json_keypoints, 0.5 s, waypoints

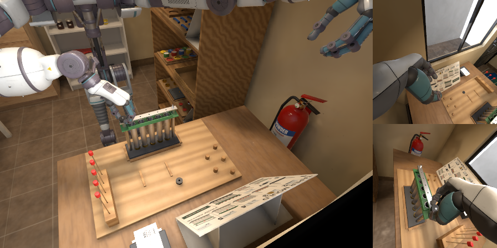R 510 12 246, 0 0 -100, 63 78 -1, 19, tips 24 38 153, 34 76 154, 8 78 154. L 808 542 596, -26 -47 -85, -96 20 18, 42, tips 22 -27 153, 30 -89 155, 6 -89 154. Base. Camera 1145 -17 807, -63 32 -71, 41 91 4
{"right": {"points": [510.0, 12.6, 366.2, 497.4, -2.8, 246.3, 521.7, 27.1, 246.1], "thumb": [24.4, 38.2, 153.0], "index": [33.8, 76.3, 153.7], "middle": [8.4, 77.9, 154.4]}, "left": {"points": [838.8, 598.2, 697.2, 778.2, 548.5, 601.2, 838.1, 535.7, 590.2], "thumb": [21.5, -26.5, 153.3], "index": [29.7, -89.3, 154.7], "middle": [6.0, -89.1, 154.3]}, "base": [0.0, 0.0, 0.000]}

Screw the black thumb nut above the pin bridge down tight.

{"right": {"points": [510.7, 12.5, 367.3, 500.1, 12.0, 247.2, 523.6, 13.9, 247.4], "thumb": [23.3, 54.2, 148.4], "index": [31.9, 71.2, 151.6], "middle": [8.5, 67.7, 150.3]}, "left": {"points": [839.3, 597.5, 698.0, 778.7, 547.9, 602.0, 838.7, 535.1, 590.9], "thumb": [21.7, -26.3, 153.3], "index": [29.7, -88.8, 154.9], "middle": [6.0, -89.8, 155.0]}, "base": [0.1, -0.1, 0.000]}
